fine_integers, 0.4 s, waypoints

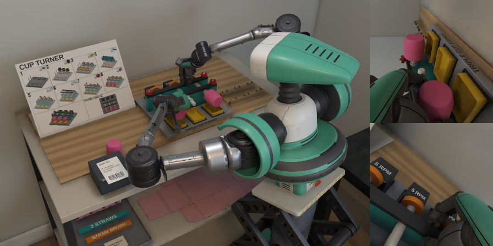R 624 -79 105, 0 0 -100, 98 -21 0, 13, tips 15 33 123, 22 61 126, 6 61 126, -10 43 56, -22 42 51. L 529 77 90, 70 -16 -69, 22 97 0, 43, tips 29 -18 123, 24 -75 125, 6 -76 123, -10 -43 56, -22 -41 51. Base. Camera -502 976 1064, 58 -54 -61, -68 -73 -1
62431,-7854,10462,-24399,-19732,-25,1285,1480,3287,12319,2231,6068,12579,627,6076,12588,-1037,4294,5582,-2179,4165,5132,52933,7741,9044,2633,23235,-1069,4270,2939,-1818,12339,2411,-7528,12505,571,-7649,12344,-979,-4284,5619,-2164,-4150,5124,0,0,0

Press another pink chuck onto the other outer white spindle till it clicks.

62564,-8042,10137,-24449,-19691,-89,48,2384,8312,8911,1900,3316,11241,475,3633,11178,-1060,4330,5552,-2104,4077,5206,54829,7471,9465,2469,23126,-1022,2756,2279,-6927,9953,2138,-4950,11722,563,-5103,11429,-996,-4270,5594,-2098,-4062,5192,0,0,0
